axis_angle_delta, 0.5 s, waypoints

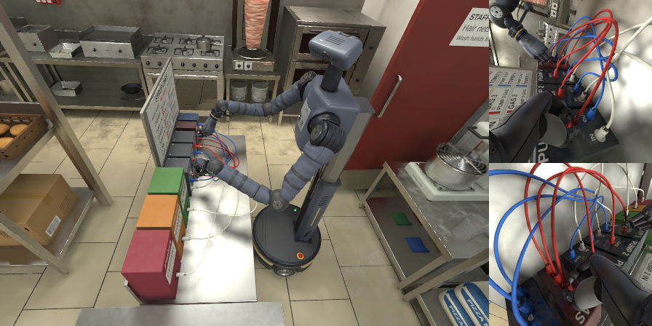R 652 -208 134, 71 -30 -63, -8 86 -50, 2, tips 15 36 124, 16 60 125, 6 45 63, -10 43 55, -22 42 50. L 618 134 120, 61 8 -79, -12 99 0, 2, tips 15 -36 124, 17 -59 125, 6 -45 62, -10 -43 55, -22 -42 51. Base. Camera 366 924 1002, 1 -72 -70, -100 -7 6

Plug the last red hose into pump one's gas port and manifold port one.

right position: 1.8 -0.2 0.3; rotation: 0.04 0.49 0.87 3.2; gripper: 0.0; thumb: 0.5 3.6 -1.9; index: 0.7 -3.7 -2.2; middle: 0.0 0.0 0.0; ring: 0.0 0.0 0.0; little: 0.1 0.0 0.1
left position: 1.7 0.7 0.0; rotation: -0.04 -0.10 -0.99 3.2; gripper: 0.0; thumb: 0.4 -3.7 -2.0; index: 0.7 3.7 -2.2; middle: 0.0 0.0 0.0; ring: 0.0 0.0 0.0; little: 0.0 0.0 0.0
base: 0.0 0.0 0.0
